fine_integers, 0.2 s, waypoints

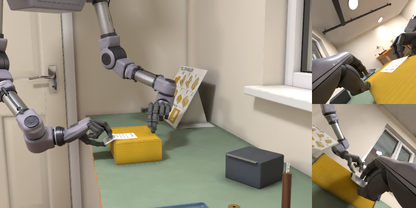R 362 -63 869, 54 65 -54, 35 41 84, 22, tips 16 27 124, 22 64 125, 5 64 125, -11 40 66, -27 38 59. L 461 70 898, 37 -64 -67, -34 58 -74, 19, tips 16 -31 124, 22 -65 126, 5 -65 125, -11 -40 66, -27 -38 60. Base. Camera 1240 -900 1180, -61 78 -16, 79 62 -1
36209,-6313,86939,8563,23535,12857,2196,1633,2740,12366,2200,6426,12515,500,6446,12540,-1133,4028,6577,-2705,3764,5940,46150,6973,89786,-7004,26002,-11591,1923,1581,-3055,12388,2206,-6500,12570,500,-6457,12536,-1130,-4006,6616,-2705,-3768,5981,0,0,0

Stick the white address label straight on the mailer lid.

37626,-5202,85339,8695,24012,12225,1460,1500,2839,12405,2172,6429,12512,500,6334,12472,-1150,4012,6470,-2711,3773,5911,45987,7026,89547,-6931,26114,-11469,3173,1272,-1793,12531,2195,-6506,12524,500,-6458,12576,-1132,-4006,6626,-2702,-3802,6000,33,-28,2
